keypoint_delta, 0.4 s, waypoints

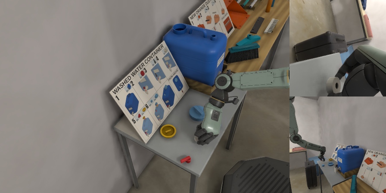R 152 891 598, -50 87 5, -9 0 -100, 19, tips 20 28 148, 20 81 150, 8 53 81, -13 49 72. Camera 935, -7 71 70, 99 10 0

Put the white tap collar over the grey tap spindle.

R532433551502501491501500522t501511498i501488497m500501496r500502496
